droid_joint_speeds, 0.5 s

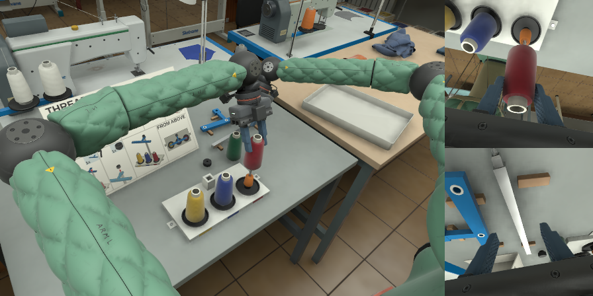R joints 100 56 -113 85 -51 68 -83, 839 -372 56, -9 52 -85, -98 -18 -1, 64. L joints 99 12 -91 98 -56 91 -94, 593 -181 199, -43 0 -90, 0 -100 0, 45. Torso joints 542. Base. Camera 164 304 745, 57 -48 -67, -59 -80 8

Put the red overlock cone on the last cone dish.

[-0.05, -0.03, 0.00, 0.01, -0.01, -0.04, 0.02, 0.64, -0.05, 0.00, -0.03, 0.00, -0.05, -0.03, -0.01, 0.62, 0.000, 0.000, 0.000, 0.000]
